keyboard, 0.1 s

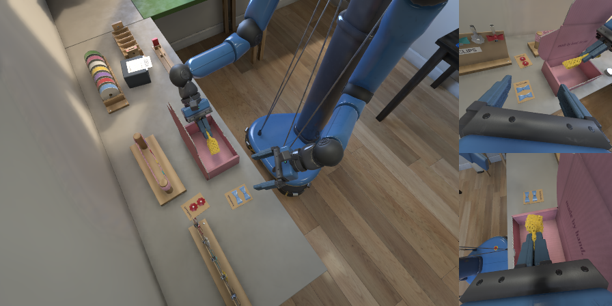R -99 753 454, 34 74 -57, -86 0 -51, 6. L 74 710 287, -82 57 -1, -2 0 100, 94. Base. Camera 1672, -2 89 45, 100 2 0

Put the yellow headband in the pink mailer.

R> d1 f8 w1 x1
